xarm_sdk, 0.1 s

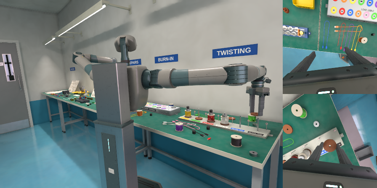R 356 -774 130, 0 0 -100, -78 -62 0, 55. L 430 446 284, 0 0 -100, 0 -100 0, 128. Base. Camera -865 -707 456, 83 53 -16, 53 -84 -6
right.set_servo_cartesian([356.1, -774.4, 130.3, -179.9, 0.0, -51.3])
right.set_gripper_position(365)
left.set_servo_cartesian([429.8, 446.2, 283.6, 180.0, 0.1, 0.1])
left.set_gripper_position(850)
base.move(0.0, 0.0, 0.0)

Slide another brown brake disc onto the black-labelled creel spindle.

right.set_servo_cartesian([344.6, -787.3, 125.4, -180.2, -0.2, -51.5])
right.set_gripper_position(298)
left.set_servo_cartesian([430.2, 446.5, 283.4, 180.0, 0.1, 0.1])
base.move(0.0, -0.1, 0.0)
